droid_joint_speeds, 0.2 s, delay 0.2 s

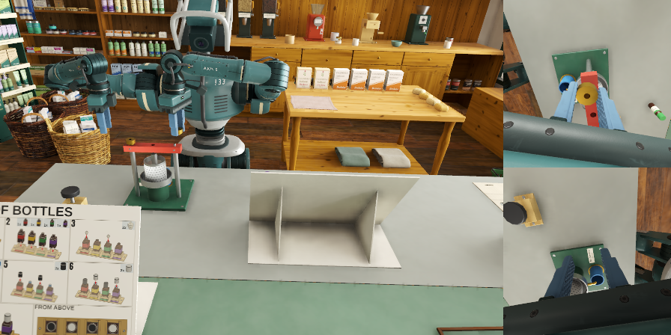R joints 130 80 -102 131 114 -107 141, 289 -312 232, 0 0 -100, -100 -5 0, 40. L joints 113 6 -85 91 113 -97 157, 367 -54 262, 0 1 -100, 94 -35 0, 29. Torso joints 389. Base. Camera 1395 162 688, -88 2 -47, 0 100 3

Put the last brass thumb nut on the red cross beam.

[0.00, 0.01, 0.00, 0.00, 0.00, 0.00, -0.01, 0.64, -0.01, 0.00, 0.01, -0.01, 0.01, 0.01, 0.02, 1.00, 0.000, 0.000, 0.000, 0.00]
